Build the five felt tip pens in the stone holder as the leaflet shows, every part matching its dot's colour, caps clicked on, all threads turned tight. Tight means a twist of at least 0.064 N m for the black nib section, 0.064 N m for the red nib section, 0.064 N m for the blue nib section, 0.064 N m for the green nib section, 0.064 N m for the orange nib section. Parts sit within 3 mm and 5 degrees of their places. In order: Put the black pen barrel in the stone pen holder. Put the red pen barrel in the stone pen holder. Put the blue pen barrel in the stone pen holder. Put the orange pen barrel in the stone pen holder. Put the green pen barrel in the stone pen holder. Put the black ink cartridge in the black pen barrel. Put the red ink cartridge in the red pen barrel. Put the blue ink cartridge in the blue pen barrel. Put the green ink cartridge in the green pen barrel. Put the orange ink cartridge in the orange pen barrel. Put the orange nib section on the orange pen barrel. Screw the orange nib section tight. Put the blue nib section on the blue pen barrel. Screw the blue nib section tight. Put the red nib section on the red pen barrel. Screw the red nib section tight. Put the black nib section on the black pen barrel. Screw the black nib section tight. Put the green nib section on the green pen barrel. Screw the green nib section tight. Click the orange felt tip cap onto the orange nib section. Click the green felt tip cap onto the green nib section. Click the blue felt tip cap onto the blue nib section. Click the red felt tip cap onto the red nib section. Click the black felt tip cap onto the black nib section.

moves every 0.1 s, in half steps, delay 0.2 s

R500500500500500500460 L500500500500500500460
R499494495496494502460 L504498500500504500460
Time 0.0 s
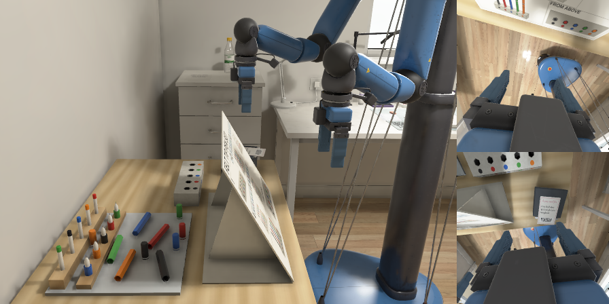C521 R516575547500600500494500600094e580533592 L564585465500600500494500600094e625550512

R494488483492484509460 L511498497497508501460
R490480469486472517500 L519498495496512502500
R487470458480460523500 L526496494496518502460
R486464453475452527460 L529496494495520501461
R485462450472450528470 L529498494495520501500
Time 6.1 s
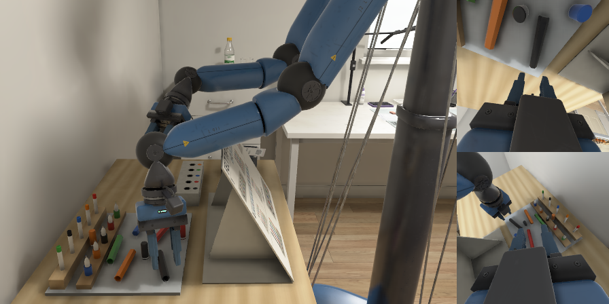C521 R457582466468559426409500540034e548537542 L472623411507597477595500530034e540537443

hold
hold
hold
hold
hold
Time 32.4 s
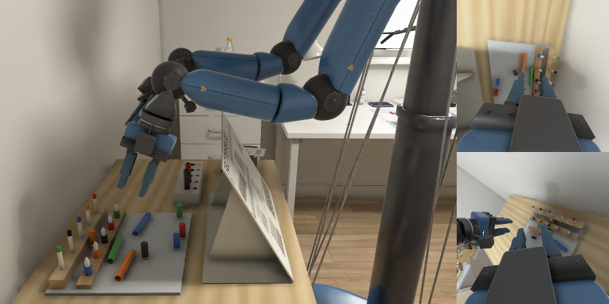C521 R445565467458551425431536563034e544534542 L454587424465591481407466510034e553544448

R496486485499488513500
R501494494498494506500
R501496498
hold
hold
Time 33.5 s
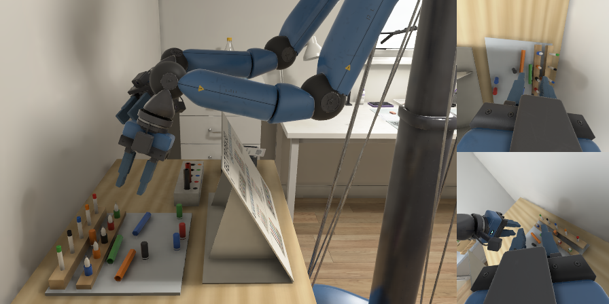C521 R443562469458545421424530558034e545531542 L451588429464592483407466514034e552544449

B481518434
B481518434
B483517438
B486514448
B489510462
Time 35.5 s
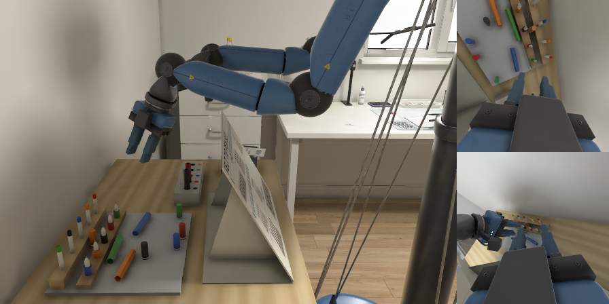C521 R452563510434545440447530580034e571534546 L447589470460591496417466544034e548546455

R500536500e500538500 L500536500e500538500
R500522500e500526500 L500522500e500526500
hold
hold
hold
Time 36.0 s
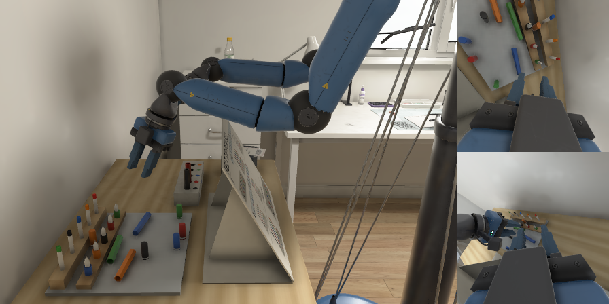C521 R452571510434545440447530580034e571542546 L447597470460592496417466544034e548554455

hold
hold
R506508496498496498500 L494514498500496490500
R514516490494492494500 L488528494500490478500
R518522488492490492500 L484540490503484466500
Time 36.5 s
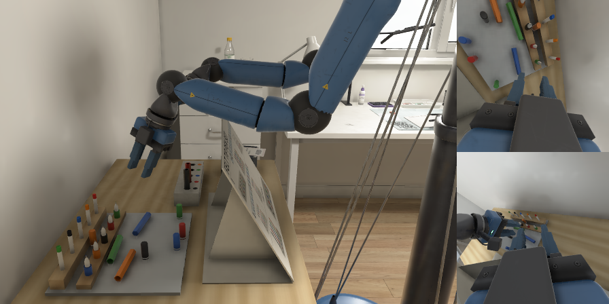C521 R452571510434545440447529580034e571542546 L447597470460591496417466544034e548554455

R520524486492490492500 L484548488503480458500
R520524486492490492500 L486544488503482462500
R516518488494490494500 L490536490502486472500
R516514490496492494500 L494532492502488476500
R516514490494494494500 L496530492502488480500
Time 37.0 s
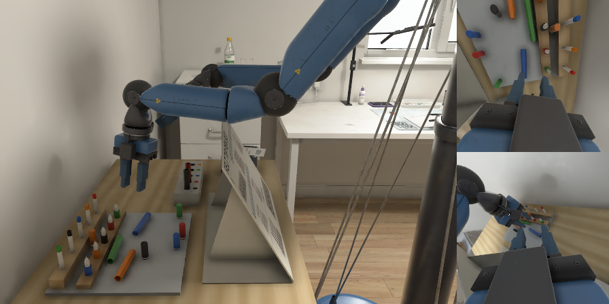C521 R457578507444545431443539572034e570541546 L442609468493600494405495530034e523540458

R516514492494494494500 L510538488504486490500
R512512494496494496500 L526550484508484500500
R508506496498496498500 L530550486508488506500
L520536492506494510500
L512520496
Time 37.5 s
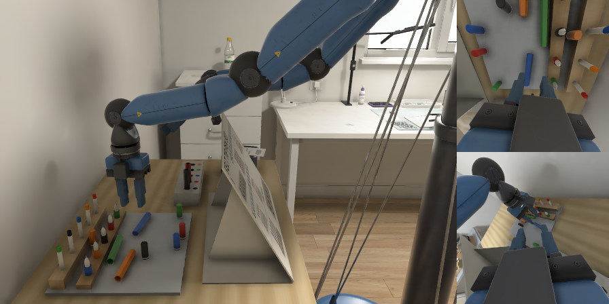C521 R461581505450544426441545567034e569540547 L445621464504600498402504517034e519537456

hold
R500500500
hold
L500502500
L500516500
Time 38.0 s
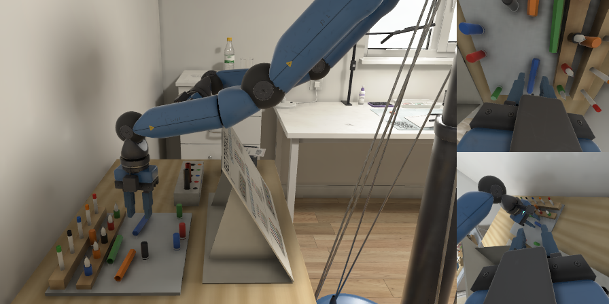C521 R461581504450544425440545566034e569540547 L447625464500600500401500516034e522540455

L498532500
L498538502
L498536502
L500522500
L500506500
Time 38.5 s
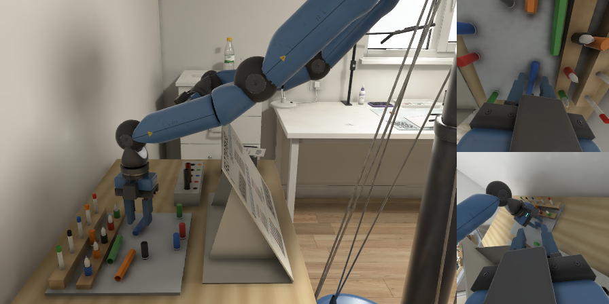C521 R461581504450544425440545567034e569540547 L447632464500600500401500516034e514533456

hold
L502498500500500500466
hold
hold
hold
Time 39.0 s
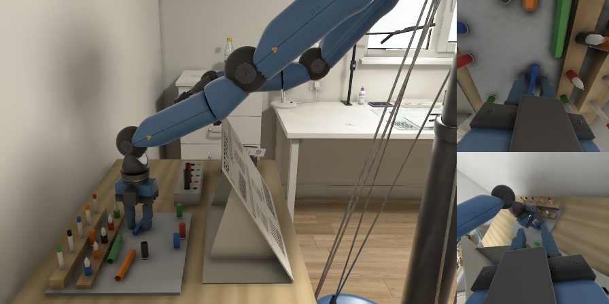C521 R461581504450544425440545566034e569540547 L447634464500600500401500516034e513531456

hold
hold
hold
hold
L500484500
L498466500
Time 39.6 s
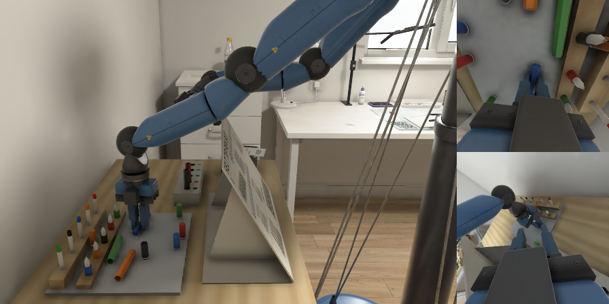C521 R461581504450544425440545566034e569540547 L447634464500600500401500516016e513531456

L498454506504502496500
L498448516512504490500
L497442534526508482500
L497440550538510479500
L507444564548512481500
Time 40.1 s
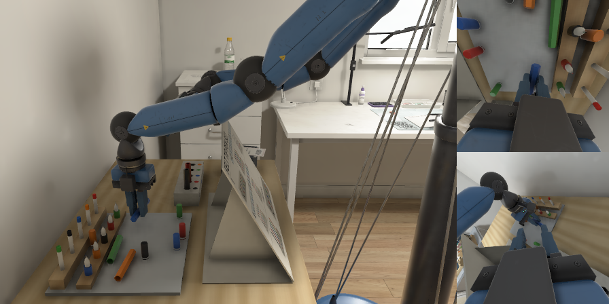C521 R461581504450544425440545566034e569540547 L446623467505600507402504518016e518536455

R500502500 L519452572556512485500
R500508502506496506500 L527454576558512489500
R500514504512494514500 L531454576558510495500
R498518506516494518500 L533460569554508499500
R498522504518494520500 L531468556546506503500
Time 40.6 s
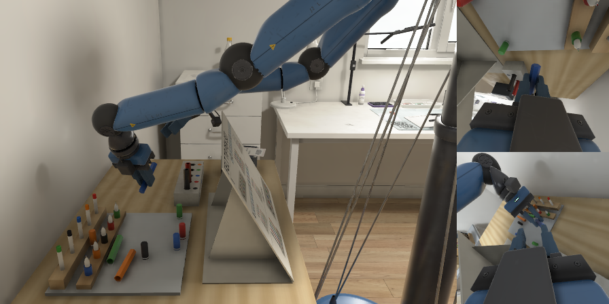C521 R461583505450545426437539567034e568540547 L451608487523581554406504534016e512530452

R496522498512496514500 L523478540534502503500
R494522492506498506500 L516488524522500502500
R492522484 L508494512
R490526480 L504498504504500500500
R490524482
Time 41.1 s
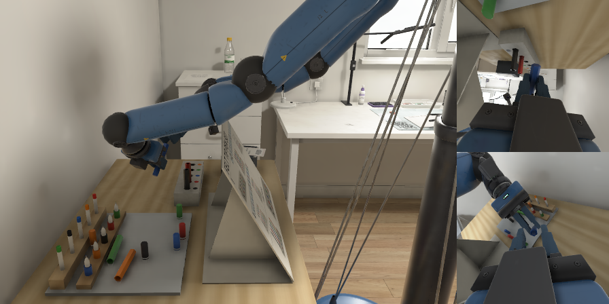C521 R459590503447546429431526567034e566538546 L456602497523564573407493535016e518536451

R494518486500500500466
R498510492
hold
hold
hold
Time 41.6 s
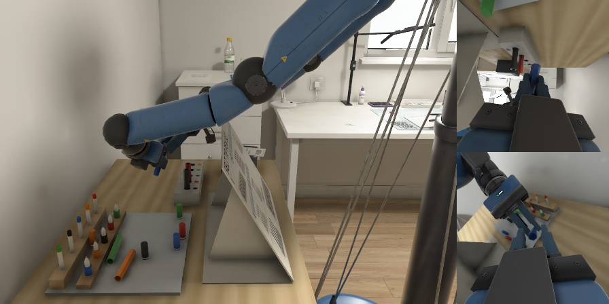C521 R458594500448546428431526567034e561534544 L456602497523564574407492535016e517536451

R500500500
hold
hold
hold
hold
L500498500500502500518
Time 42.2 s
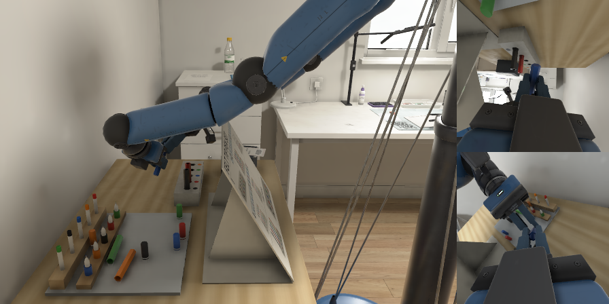C521 R458594500448546428431526567014e561533544 L456602497523564574407492535016e517536451

hold
L502500500500500500500
hold
hold
hold
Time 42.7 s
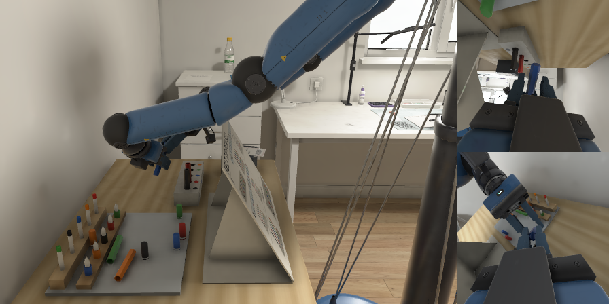C521 R458594500447546429431526567014e561533544 L456602497523564573407493536034e517536451

R502504506502500500500 L498492492
R506512518504498500500 L492482480
R510518530512492496500 L489482462494500500500
R511518538524484490500 L485494442486498498500
R513516546534478489500 L483510422476494498500
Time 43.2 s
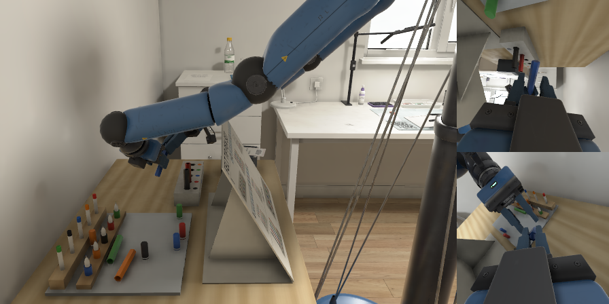C521 R459596503449548429430524567014e561533545 L455600494523564573407493536034e517536450

R517516552540476487500 L481524406466492499500
R523516556544476487500 L482534396460492501500
R529512556546478487500 L482536392458490501500
R535510553544482489500 L482536392458490499500
R539510545538484491500 L480536392458490499500
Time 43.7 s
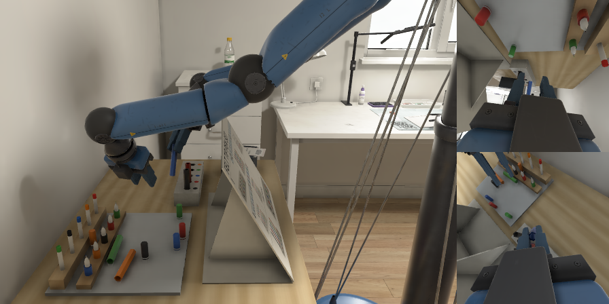C521 R463601517469576443419510557014e557528548 L450606469519582553405503530034e515534444

R535512535530490492500 L484536392458490501500
R526514522520494496500 L488540390456490505500
R516510510512496498500 L494544398456490511500
R508504504 L503542414462488519500
R502500500 L509538436470490520500
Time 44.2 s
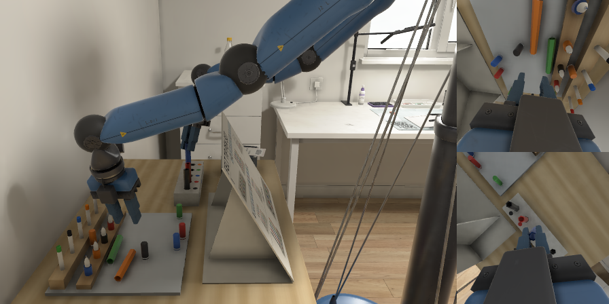C521 R472604527480591464413501550014e562534547 L445616439513597519402510518034e511528439

L511532464480494514500
L506522484490496510500
L502512496
hold
L500500500
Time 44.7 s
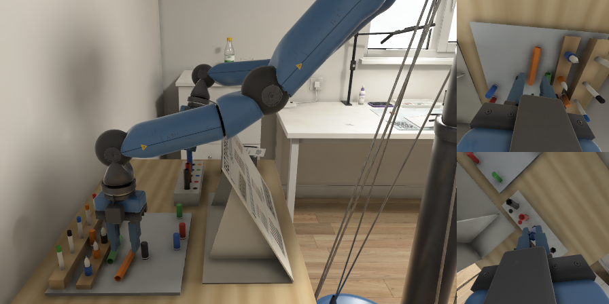C521 R472604527480592465413500550014e562534546 L447624427500600500400500510034e521539439

hold
R502502500 L502502500
R502506500 L502504500
R500508500 L500506500
R500510502 L500508500
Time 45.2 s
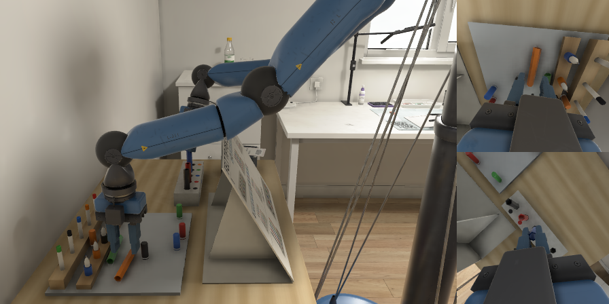C521 R472605527480592465413500550014e562534546 L447625427500600500400500510034e521539439

R500510502 L500508500
R500510500 L502508500
R500510500 L500506500
R502510500 L500508500
R502510500 L500508500
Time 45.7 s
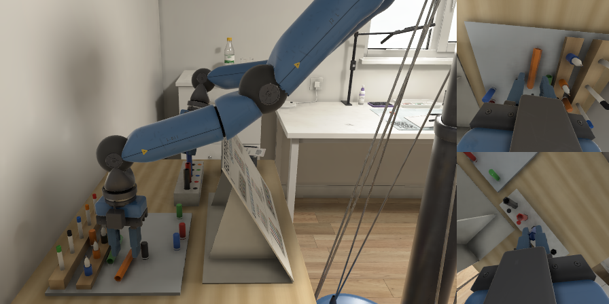C521 R472608527480592465413500550014e561533547 L447627427500600500400500510034e521538439

R500510500 L502508500
R500510500 L502506500
R500510500 L500506500
R502510500 L500508500
R500508500 L500506500
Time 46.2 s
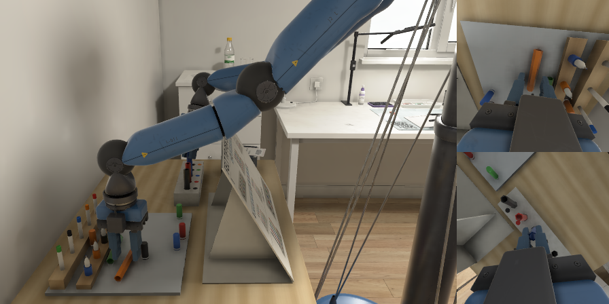C521 R472611527480592465413500550014e560532547 L447630427500600500400500510034e519536438

R500508500 L500506500
R500508500 L500506500
R502510500 L502506500
R502510500 L502506500
R500510502 L500506500
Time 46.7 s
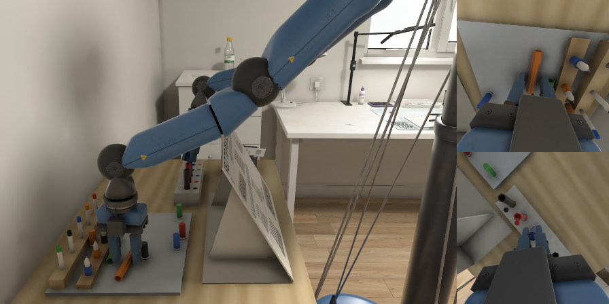C521 R472613527480592465413500550014e559531547 L447632427500600500400500510034e517535438

R500510502 L500506500
R500508500 L500504500
hold
L500500500
R502500500500500500514 L500500500500500500466
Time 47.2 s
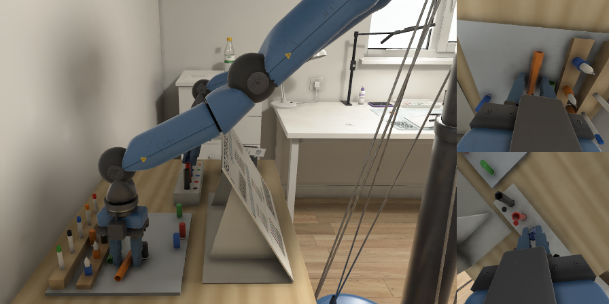C521 R472616527480592465413500550014e556528547 L447633427500600500400500510034e515533438

hold
hold
R500500500
hold
hold
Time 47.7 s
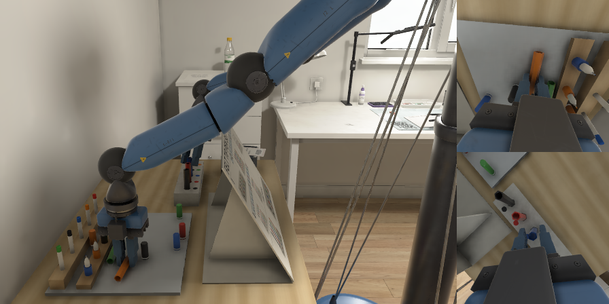C521 R472616527480592465413500550028e556528547 L447633427500600500400500510017e514532438

hold
hold
L500482500
L500464500500502500500
L500454506502512498500
L494450512504524496500
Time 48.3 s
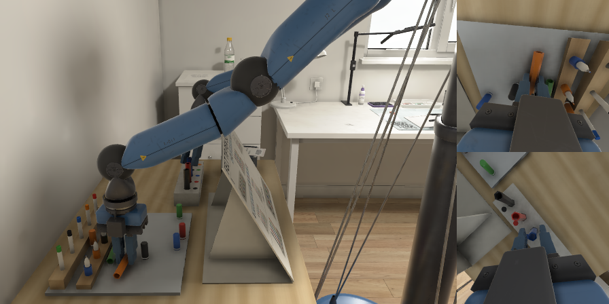C521 R472616527480592465413500550028e556528547 L447631427500600500400500510016e516534438

L488452520508542496500
L484456526512556496500
L484460530514560498500
R500498500500500500506 L488462530514560502500
R502486500 L492464532514558508500
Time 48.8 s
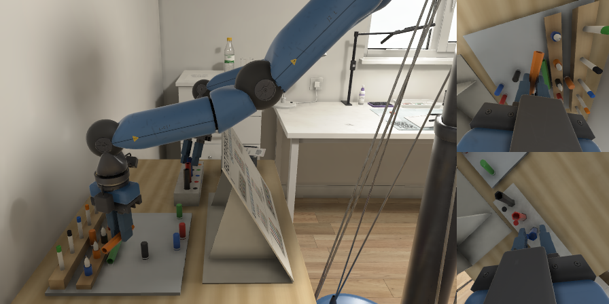C521 R472616527480592465413500550028e556528547 L444617433504600508413499550016e517535439

R502474500 L497466536514558510500
R502468500 L505466538512560514500
R502466500 L511468538512558518500
R502462496498504498500 L517472540512558522500
R500458492494508496500 L521472542512556522500
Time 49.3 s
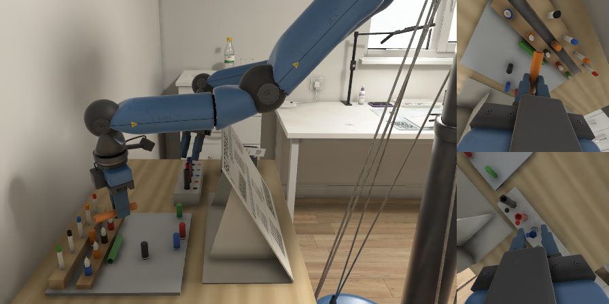C521 R472609527480592465413500550034e561533547 L444608443499598518455483588016e523540441

R498456480488514490500 L525474544512556524500
R496454470482522486500 L525476542512554526500
R497452462478528482500 L527478544512554526500
R499454460476530478500 L527478544512554528500
R497452458474530476500 L529478544512554530500
